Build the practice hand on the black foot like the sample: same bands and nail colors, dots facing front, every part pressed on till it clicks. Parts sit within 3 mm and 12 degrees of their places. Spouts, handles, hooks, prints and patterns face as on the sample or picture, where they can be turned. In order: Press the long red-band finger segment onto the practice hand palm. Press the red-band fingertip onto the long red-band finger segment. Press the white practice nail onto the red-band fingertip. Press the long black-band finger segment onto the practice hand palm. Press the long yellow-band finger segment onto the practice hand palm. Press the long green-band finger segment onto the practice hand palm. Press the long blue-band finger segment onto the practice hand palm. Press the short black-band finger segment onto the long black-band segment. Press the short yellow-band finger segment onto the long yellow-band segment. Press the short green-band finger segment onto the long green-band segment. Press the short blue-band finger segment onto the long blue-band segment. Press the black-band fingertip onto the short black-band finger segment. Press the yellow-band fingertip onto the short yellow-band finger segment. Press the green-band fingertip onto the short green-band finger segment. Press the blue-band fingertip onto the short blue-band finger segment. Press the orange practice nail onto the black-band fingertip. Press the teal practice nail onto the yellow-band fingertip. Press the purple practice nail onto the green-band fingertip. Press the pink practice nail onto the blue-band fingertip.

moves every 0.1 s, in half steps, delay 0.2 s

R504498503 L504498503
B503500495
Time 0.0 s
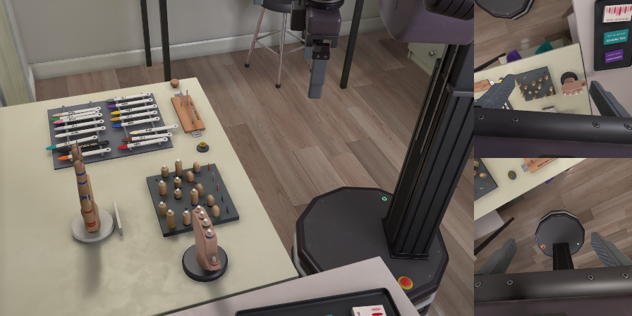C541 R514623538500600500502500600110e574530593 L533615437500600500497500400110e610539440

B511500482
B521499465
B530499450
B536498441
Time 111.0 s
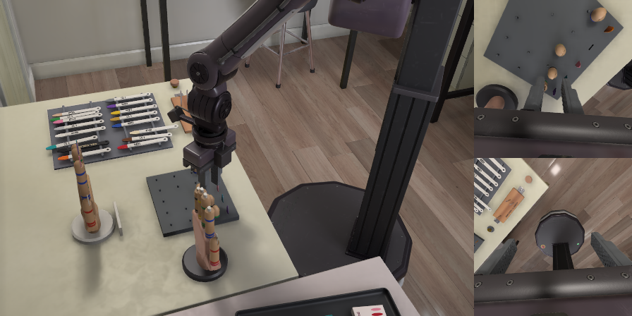C541 R489623582500600500536500593110e564530613 L490696450500600500563500577024e535566439

hold
L501500502500514500500
L501506502500528500500
L503510501500534500500
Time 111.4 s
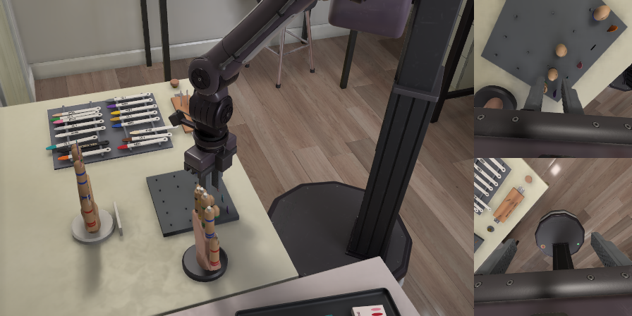C541 R489623582500600500536500593110e564530613 L490696450500600500564500576024e535566439

L503514501500532500500
L503522501500518500500
L503530501
L503526501
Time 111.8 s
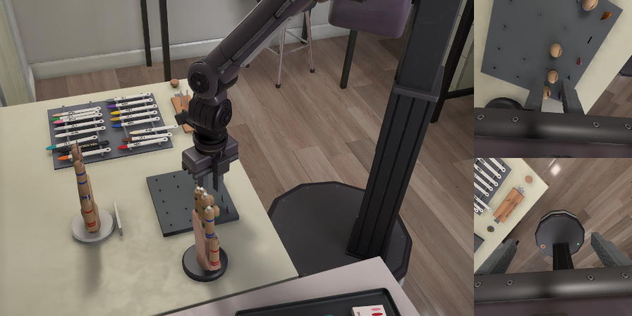C541 R489623582500600500536500593110e564530613 L490700450500600501580500559024e533569439

L503516501
L503506501
hold
L503498501
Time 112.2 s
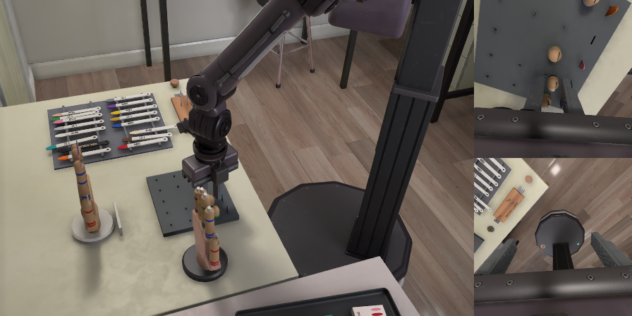C541 R489623582500600500536500593110e564530613 L490705450500600501581500559024e532573438

L503498501498500501476
hold
hold
hold
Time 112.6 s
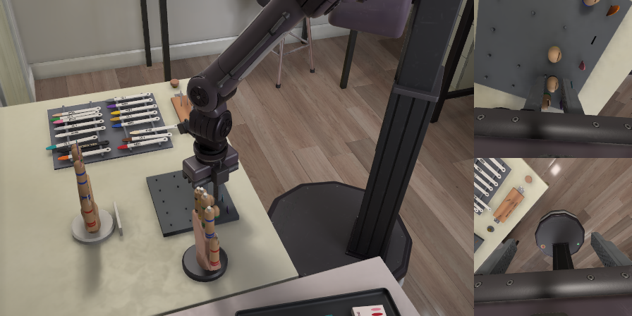C541 R489623582500600500536500593110e564530613 L491705450500600500581500559021e532573438

hold
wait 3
L503476501
L502450499500502500500
L501430488500506500500
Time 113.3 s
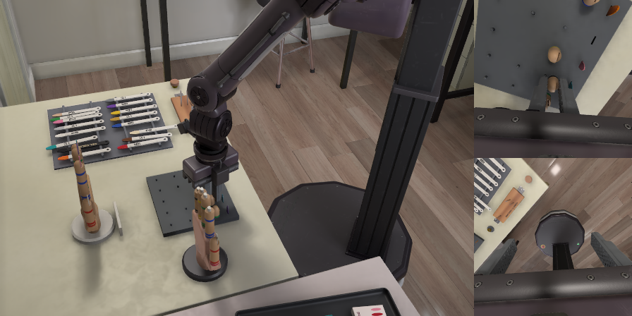C541 R489623582500600500536500593110e564530613 L491705450500600500581500559016e532571439

L500418478500510500500
L498410465502512499500
L495404455502516499500
L496406448500518500500
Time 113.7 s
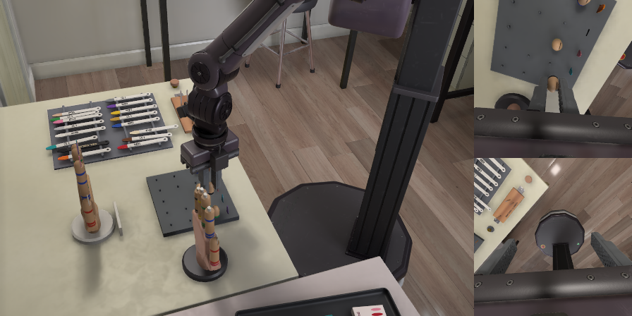C541 R489623582500600500536500593110e564530613 L490689447500600500584500555016e538557444

L495410446500520500500
L495418446500520500500
L495430446500520500500
L497450450500520500500
